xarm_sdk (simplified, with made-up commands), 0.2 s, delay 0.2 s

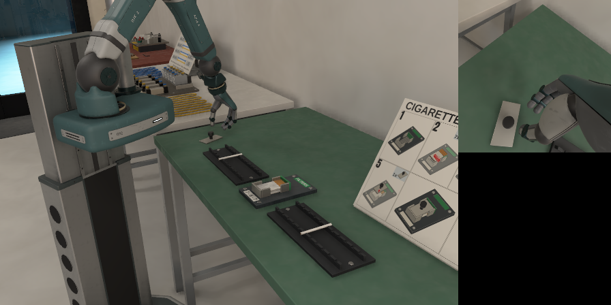R 66 460 65, -31 -24 -92, 45 82 -37, 31, tips 15 24 124, 23 70 126, 6 70 125. Base. Camera 1107 -672 590, -61 69 -38, 76 64 -6
arm.set_servo_cartesian([65.9, 459.5, 64.9, -158.2, -8.2, 147.9])
arm.set_gripper_position(276)
arm.move_thumb(15.2, 23.7, 124.3)
arm.move_index(23.4, 69.5, 125.9)
arm.move_middle(6.2, 70.2, 125.0)
base.move(0.0, 0.0, 0.0)

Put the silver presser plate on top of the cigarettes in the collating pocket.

arm.set_servo_cartesian([41.4, 460.0, 58.7, -158.5, -8.0, 152.0])
arm.move_thumb(15.3, 23.7, 124.2)
arm.move_index(23.3, 69.5, 125.9)
arm.move_middle(6.2, 70.4, 125.0)
